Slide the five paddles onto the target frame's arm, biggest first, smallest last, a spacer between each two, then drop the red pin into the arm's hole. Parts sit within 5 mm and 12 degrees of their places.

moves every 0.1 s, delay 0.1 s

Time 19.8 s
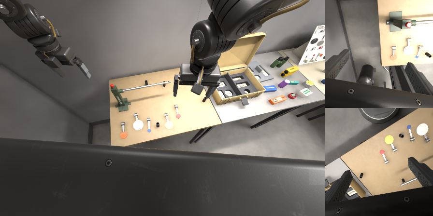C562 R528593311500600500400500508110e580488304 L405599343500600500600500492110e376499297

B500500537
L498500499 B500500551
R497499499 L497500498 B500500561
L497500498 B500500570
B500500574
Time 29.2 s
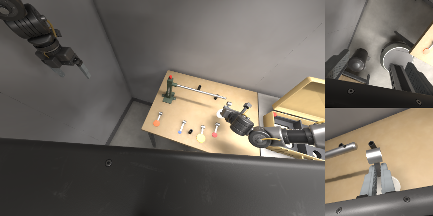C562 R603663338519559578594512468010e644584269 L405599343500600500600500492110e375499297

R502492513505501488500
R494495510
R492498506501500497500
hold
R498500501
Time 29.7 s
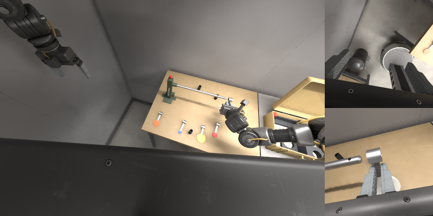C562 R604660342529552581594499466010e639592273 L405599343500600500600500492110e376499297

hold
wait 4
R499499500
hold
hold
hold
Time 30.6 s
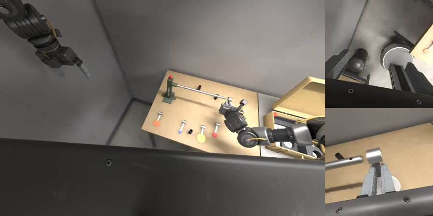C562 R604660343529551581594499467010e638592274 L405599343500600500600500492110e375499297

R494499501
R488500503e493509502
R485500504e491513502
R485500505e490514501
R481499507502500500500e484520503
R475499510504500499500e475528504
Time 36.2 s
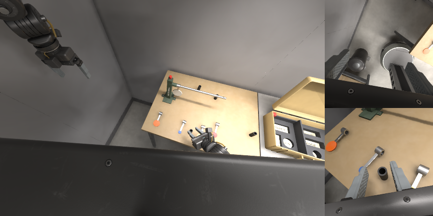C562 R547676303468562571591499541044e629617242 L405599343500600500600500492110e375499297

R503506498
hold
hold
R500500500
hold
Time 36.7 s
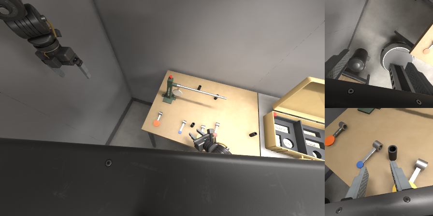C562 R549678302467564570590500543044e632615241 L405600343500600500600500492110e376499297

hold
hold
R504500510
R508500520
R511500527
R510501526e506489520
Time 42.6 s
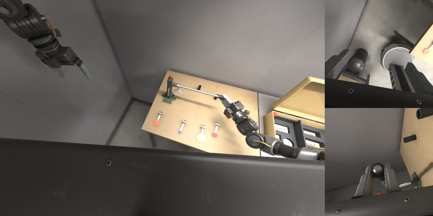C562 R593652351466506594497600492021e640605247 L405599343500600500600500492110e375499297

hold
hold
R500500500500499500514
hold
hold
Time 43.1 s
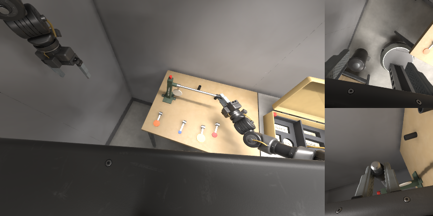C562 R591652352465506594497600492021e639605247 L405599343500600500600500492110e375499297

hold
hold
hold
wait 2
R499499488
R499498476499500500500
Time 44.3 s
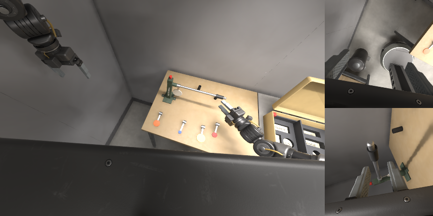C562 R589653336461522590508598479035e647595241 L405599343500600500600500492110e375499297

R487520476481486479500
R485521477482485479500
R484522476482484478500
R484522477482484478500
R484522478482484479500
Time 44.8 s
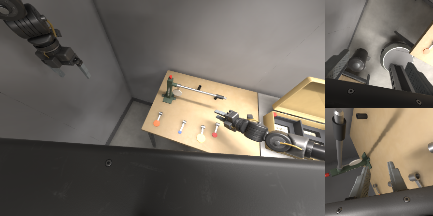C562 R582663324458562566547577457035e652584244 L405599343500600500600500492110e375499297

R484521480482484480500e490504536
R484520480483485480500e485507543
R484519482483486481500
R484518483483486481500
R484517485482487481500
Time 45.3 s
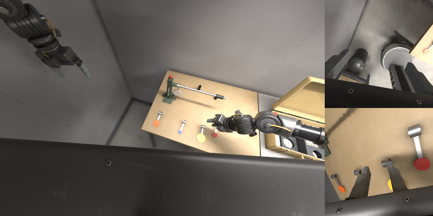C562 R574673313472590534580542457035e647587261 L405599343500600500600500492110e375499297

R485517486481488481500
R487517489483490482500
R490515493486493485500e455506548
R493513496491497491500e468501533
R497509498495499495500e482498519
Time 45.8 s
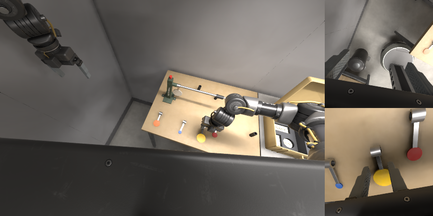C562 R568681307496600505594505467035e627593288 L405599343500600500600500492110e376499297

R500506498e493499508
hold
hold
hold
hold
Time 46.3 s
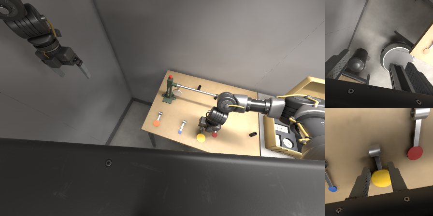C562 R568684307500600500595500468035e622592293 L405599343500600500600500492110e375499297

hold
R500507500
R500514499
R500518499
R500517499
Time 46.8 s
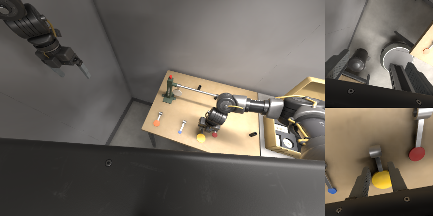C562 R567687307500600500595500468035e622593293 L405599343500600500600500492110e375499297

R500514500
R500511500
R500506500
hold
hold
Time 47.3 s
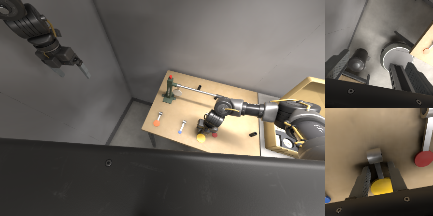C562 R567693307500600500595500468035e621597291 L405599343500600500600500492110e376499297

R500500500500500500465
hold
hold
hold
hold
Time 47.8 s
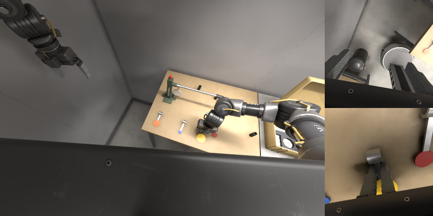C562 R567693307500600500595500468010e621597291 L405599343500600500600500492110e375499297

hold
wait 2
R500488499
R501475499501500501500
R505460500507500501500
R510452500513500501500
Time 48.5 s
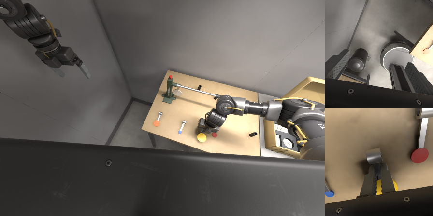C562 R568687307500600502595501468009e622595291 L405599343500600500600500492110e375499297

R517449500521500501500
R522453500526500500500
R526460502529501499500
R524468504527502499500
R519479504520502499500
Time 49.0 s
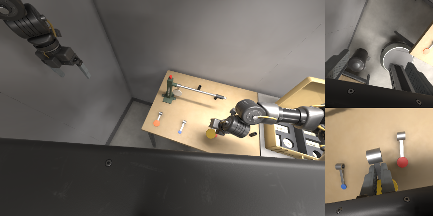C562 R577665307500592540595513470009e637586280 L405599343500600500600500492110e375499297

R516486505514502498500
R511491505509501498500 L500500500
R510492506507501498500
R506494506506501498500
R508495506506501498500
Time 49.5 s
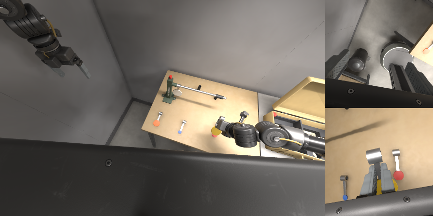C562 R583659309504582557594516471009e649588253 L405599343500600500600500492110e375499297

R508496507506501498500
R511496508507501498500
R516496512510502496500
R524496519513503494500e479534468
R534499532516504490500e479530482
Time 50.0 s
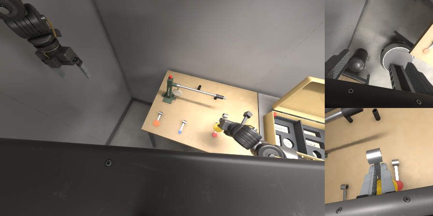C562 R588657313508575566594516471009e645599236 L405599343500600500600500492110e375499297

R539501546518505487500
R536506555515504486500
R529509557511504486500
R517508548507503489500
R506506533503501493500
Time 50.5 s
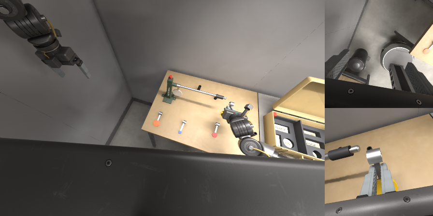C562 R604659336526554580594504467009e636611236 L405599343500600500600500492110e375499297

R500503518
R498501507
R498500501
hold
hold
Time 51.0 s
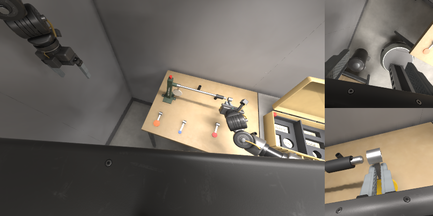C562 R604660343528552581594500467009e631615241 L405599343500600500600500492110e375499297

hold
hold
hold
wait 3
R494500501501501500500
R488499503
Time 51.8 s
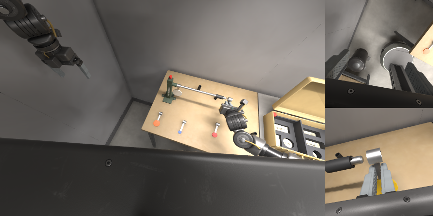C562 R604660343528552581594500467009e631615241 L405599343500600500600500492110e375499297

R485499504501500499500
R484499505501500499500
R479500507503500499500
R471500511506500498500
R460500516509500497500
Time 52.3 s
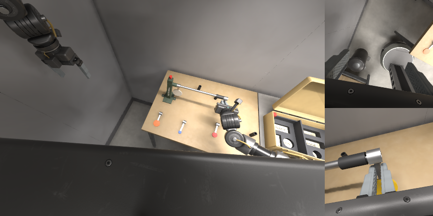C562 R597660345529550582594500466009e624621244 L405599343500600500600500492110e375499297

R450500520511500496500
R445500522512500496500
R444499522512500495500
R445499522512500496500e443515522
R446499522512500496500e443510523
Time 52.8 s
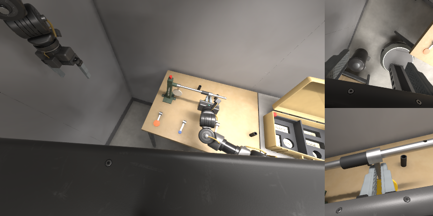C562 R574660355532532589594500466010e598634253 L405600343500600500600500492110e376499297

R449499521512500496500
R453499519511500496500
R462499515509499497500
R470499511507499498500
R481500507504500499500
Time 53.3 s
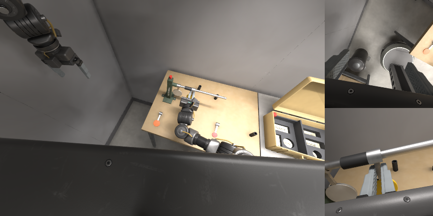C562 R550660365534512593594500466009e571637262 L405599343500600500600500492110e376499297

R489500504
R496500501501500500500
hold
hold
R499500500500500500514
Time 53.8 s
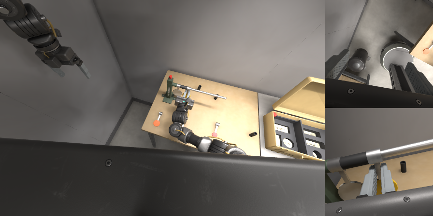C562 R544660368534508594594500466009e564637265 L405599343500600500600500492110e375499297

hold
hold
hold
hold
hold
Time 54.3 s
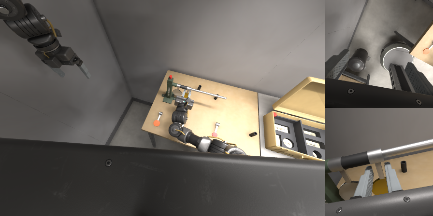C562 R544660368534508594594500466023e564637265 L405599343500600500600500492110e376499297

hold
hold
hold
R497499488500500500520
R494498478
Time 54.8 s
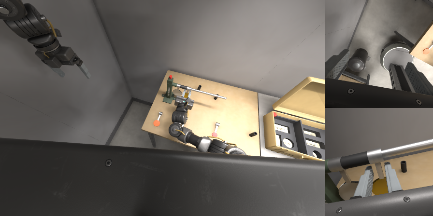C562 R544660368534508594594500466023e564637265 L405599343500600500600500492110e376499297

R497500473499500501500e503508476
R505501475499499502500e509508474
R525506472496499504500e525509464
R544509469494500507500
R558510466492501509500
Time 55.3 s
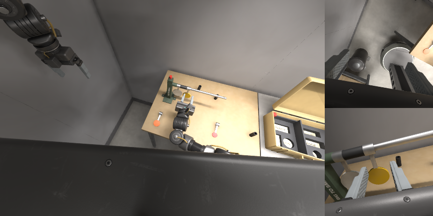C562 R546660356533512594594502467043e569640253 L405599343500600500600500492110e376499297

R561509465492502509500
R561506465491504508500
R560504466490505507500
R561503465489507507500
R561503464489508506500e548480475
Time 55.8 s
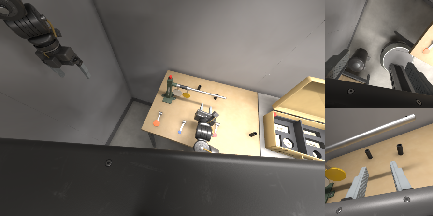C562 R575664339534530589592510462043e595638236 L405599343500600500600500492110e375499297

R562503462489510505500
R563504462489510505500
R562506462489511504500
R562506462489512503500
R562508462490513502500
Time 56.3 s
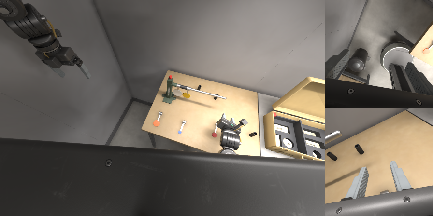C562 R605666320542550576584510446043e618626223 L405600343500600500600500492110e375499297

R562510462490513502500e539465487
R561515464491513502500e538462491
R559518466492513501500
R549519474493511500500
R534516483495507500500
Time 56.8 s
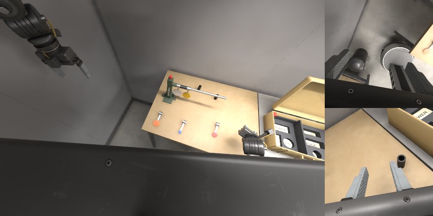C562 R635672302555562556570503428043e636609216 L405599343500600500600500492110e375499297

R519511492
R508507497499502500500
hold
R500501501
hold
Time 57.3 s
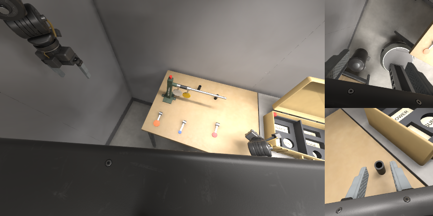C562 R645677297559564549564500423043e640604215 L405599343500600500600500492110e376499297

hold
hold
R503508503
R507516506
R509521508
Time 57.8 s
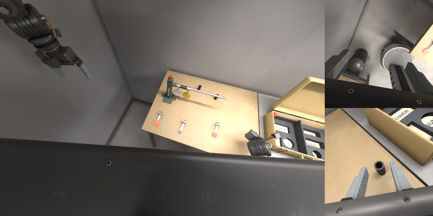C562 R646679298559564549564500423043e640605216 L405599343500600500600500492110e376499297

R509520508
R507516506
R504512503
R502506502
hold
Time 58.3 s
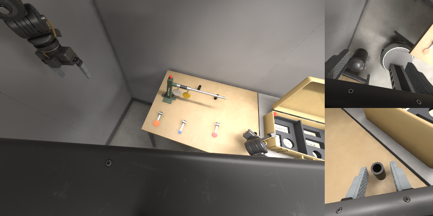C562 R649688301559564549564500423043e637608217 L405599343500600500600500492110e375499297

hold
R500500500500499500460
R500500500500500500460
R500500499500500500460
hold
R500500500500500500470
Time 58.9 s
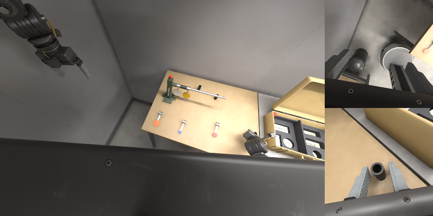C562 R649688301559564549564500424030e637608218 L405599343500600500600500492110e375499297

hold
hold
hold
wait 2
R500489500
R499478500501500501500
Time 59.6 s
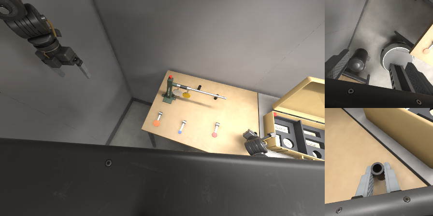C562 R649688301559564549564500424021e637608218 L405599343500600500600500492110e375499297

R497471504504499506500
R493472509507499513500
R488474516510499519500
R482476522512500524500
R478479527513500527500
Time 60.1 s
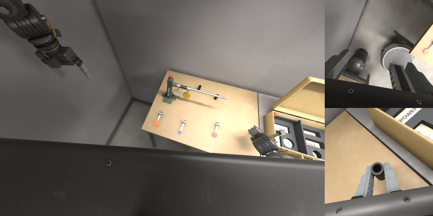C562 R647676304549567556564516425021e645596216 L405599343500600500600500492110e376499297

R475480531513500528500
R473481533512500529500
R472480535511500530500
R472481535510500531500
R472481535509500531500
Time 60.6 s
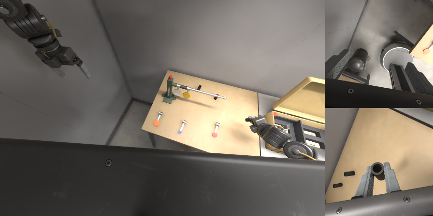C562 R635666319516569570545558432021e651587219 L405599343500600500600500492110e376499297

R471482535508500531500
R470483534507500530500
R469484532506499531500
R469485529505498531500
R471488524504497528500
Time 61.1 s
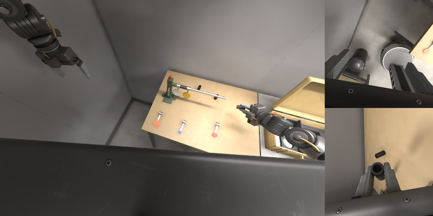C562 R620657336482558579508581442021e649592225 L405599343500600500600500492110e375499297

R473492518503497524500
R478495512502498516500
R484498507501499509500
R490499503
hold
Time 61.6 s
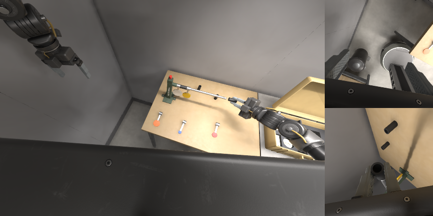C562 R608653345461544581481582446021e644600230 L405599343500600500600500492110e375499297

hold
hold
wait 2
R496500501
R491500502
R488500504
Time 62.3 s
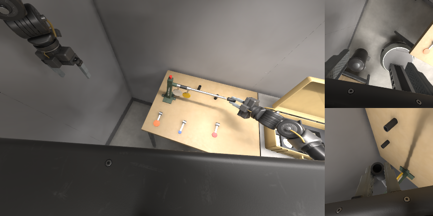C562 R607653345461544581481582446021e644601230 L405599343500600500600500492110e375499297

R487500504
R485500505
R481500506
R476500508
R474500509
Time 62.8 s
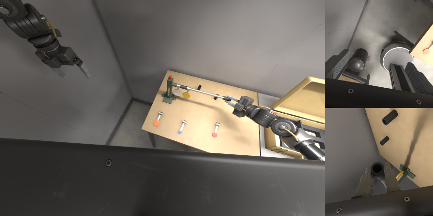C562 R600653348461544581481582446021e641605233 L405599343500600500600500492110e375499297

R476500508
R482499506
R490500503
hold
hold
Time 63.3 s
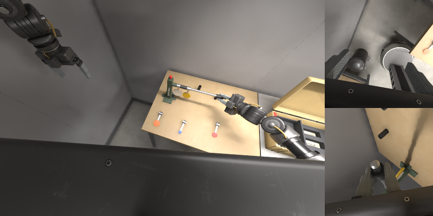C562 R590653351461544581481582446021e637610236 L405599343500600500600500492110e376499297

hold
hold
R500500500500500500514
hold
hold
hold
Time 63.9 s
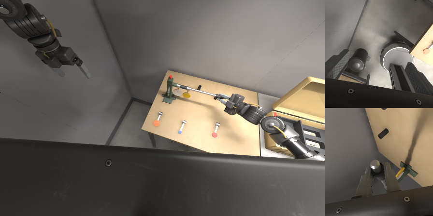C562 R590653351461544581481582446021e637610236 L405599343500600500600500492110e376499297

hold
hold
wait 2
R500493489
R500486480
R496483476498499501500
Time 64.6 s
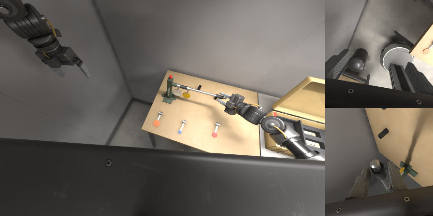C562 R590653350461544581481582446035e638609235 L405599343500600500600500492110e376499297

R487485480495498501500
R467488486488495501500
R447490491482492500500
R436494495480489498500
R433499496481486497500
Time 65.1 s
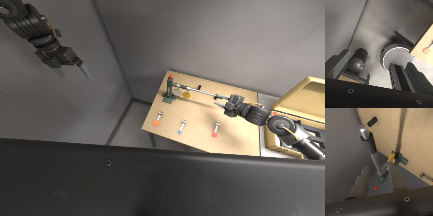C562 R578646342455554571483573434035e641604238 L405599343500600500600500492110e375499297

R431504496482483495500
R430507496484481493500
R430511496487479491500
R431515496489477490500
R433518496491475488500e446491570
